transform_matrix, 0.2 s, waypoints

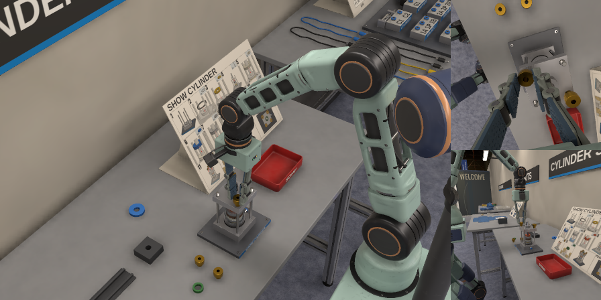R 428 -36 188, 0 0 -100, 100 -8 0, 23. Camera -104 858 1289, 40 -62 -67, -85 -53 -1
matrix: 0.084 0.996 -0.005 0.428 0.996 -0.084 -0.001 -0.036 -0.001 -0.005 -1.000 0.188; gripper: 0.023

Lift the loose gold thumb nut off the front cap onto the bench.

matrix: -0.393 0.919 -0.010 0.428 0.919 0.394 0.003 -0.036 0.006 -0.008 -1.000 0.191; gripper: 0.014
